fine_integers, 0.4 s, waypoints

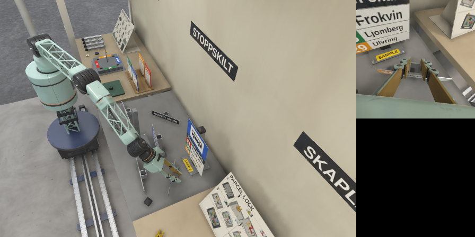R 599 -1139 63, 57 -38 -73, -55 -84 0, 36. Base. Camera 258 -1764 1379, 30 60 -74, 91 -41 4
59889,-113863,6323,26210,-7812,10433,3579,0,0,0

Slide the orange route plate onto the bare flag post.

58054,-105649,20711,26944,-6508,10634,0,-1,-15,0
